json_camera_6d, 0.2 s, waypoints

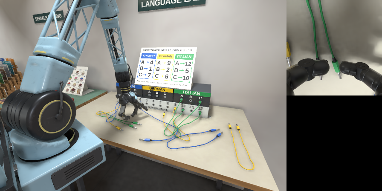R -80 142 916, 14 94 30, 66 -31 68, 16, tips 0 -21 158, 30 125 157, 0 19 160, -30 125 157. Base. Camera 501, -2 -93 -36
{"arm": {"position": [-0.080, 0.142, 0.916], "rotation": [-0.738, -0.105, 0.667, 0.661, -0.314, 0.681], "gripper": 0.016, "thumb": [0.000, -0.021, 0.158], "index": [0.030, 0.125, 0.157], "middle": [0.000, 0.019, 0.160], "ring": [-0.030, 0.125, 0.157]}, "base": [0.000, 0.000, 0.000]}

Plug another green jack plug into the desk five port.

{"arm": {"position": [-0.079, 0.161, 0.923], "rotation": [-0.732, -0.107, 0.673, 0.667, -0.315, 0.675], "gripper": 0.016, "thumb": [0.000, -0.020, 0.158], "index": [0.030, 0.124, 0.157], "middle": [0.000, 0.020, 0.160], "ring": [-0.030, 0.124, 0.157]}, "base": [0.000, 0.000, 0.000]}
